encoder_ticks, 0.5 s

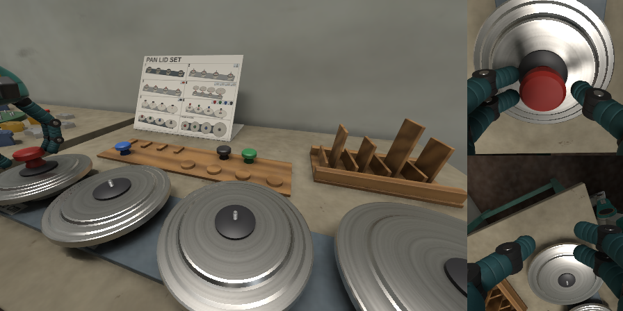R joints 144 118 -114 121 108 -102 -130, 305 -429 281, 0 0 -100, -94 35 0, 33, tips 0 -17 145, 12 33 146, -12 33 146. L joints 48 112 -59 115 -80 61 -163, 328 487 88, 0 1 -100, -100 6 0, 45, tips 0 32 146, 12 -30 147, -12 -31 147. Torso joints 467. Base. Head 19 29. Camera 193 30 234, 83 29 -49, 33 -94 0
3689,3396,753,3428,3282,893,573,33,0,-17,145,12,33,146,-12,33,146,2594,3318,1380,3360,1137,2746,190,45,0,32,146,12,-30,147,-12,-31,147,467,0,0,2048,2267,2378

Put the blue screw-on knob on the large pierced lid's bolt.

3688,3395,753,3427,3282,893,573,33,0,-17,145,12,33,147,-12,33,146,2575,3313,1403,3356,1140,2752,839,45,0,32,146,12,-30,147,-12,-31,147,467,0,0,2048,2265,2377
